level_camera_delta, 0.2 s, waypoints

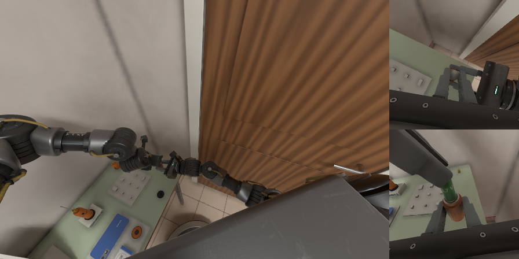R -190 662 324, -87 41 27, 29 0 96, 31. L -193 586 321, 7 87 49, 99 0 -15, 17. Base. Camera 774, 0 75 66, 100 0 0

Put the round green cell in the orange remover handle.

R500500500500500500469 L500507500500500500483 B500500500
